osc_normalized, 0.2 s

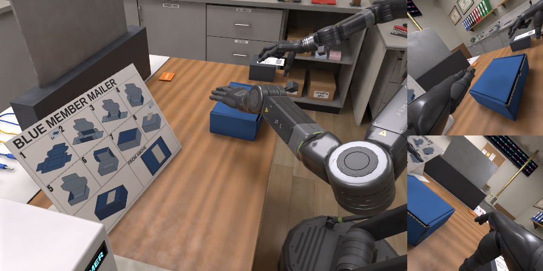R 482 -176 121, 44 14 -88, 84 27 47, 96, tips 15 -12 123, 24 105 125, 6 106 125, -10 40 66, -21 39 61. L 455 204 114, 20 -28 -94, -83 46 -32, 30, tips 55 -104 74, 27 -144 97, 4 -153 102, -17 -146 96, -39 -123 85. Base. Camera 140 963 637, 40 -70 -59, -87 -50 0

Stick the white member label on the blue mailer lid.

[0.004, 0.007, 0.000, -0.006, 0.002, 0.000, -1.00, 0.000, 0.000, 0.000, 0.000, 0.000, 0.000, 0.000, 0.000, 0.000, 0.000, 0.000, 0.000, -0.001, 0.001, -0.007, 0.005, 0.008, -0.003, -0.006, 0.002, 0.000, 0.39, 0.000, 0.000, 0.000, 0.000, 0.000, 0.000, 0.000, 0.000, 0.000, 0.000, 0.000, 0.000, 0.000, 0.000, 0.000, -0.059, -0.170, -0.037]
